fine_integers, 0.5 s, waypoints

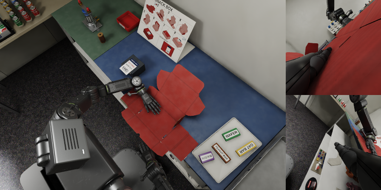R 252 -83 795, 8 5 -100, 25 96 7, 24, tips 47 87 62, 22 121 81, 4 127 89, -15 121 82, -34 103 71. L 470 134 803, -5 -42 -90, 9 90 -43, 26, tips 46 -88 61, 22 -122 79, 2 -131 83, -16 -123 80, -34 -104 71. Base. Camera 234 -277 1979, 20 40 -90, 75 -65 -12
25187,-8294,79467,3953,30448,990,2374,4662,8727,6224,2214,12067,8109,367,12655,8874,-1513,12142,8197,-3395,10344,7124,46971,13430,80332,-1465,-30338,6788,2614,4590,-8801,6144,2182,-12234,7899,196,-13115,8286,-1607,-12347,7959,-3396,-10383,7070,0,0,0

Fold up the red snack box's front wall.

31169,-4913,87314,5050,31395,597,2411,4672,8727,6217,2208,12067,8107,367,12938,8461,-1544,12143,8225,-3292,10342,7126,46772,13510,79337,-1499,-30363,6521,2506,4650,-8728,6320,2285,-11995,8186,458,-12878,8566,-1485,-12107,8276,-3294,-10270,7168,-1,2,2
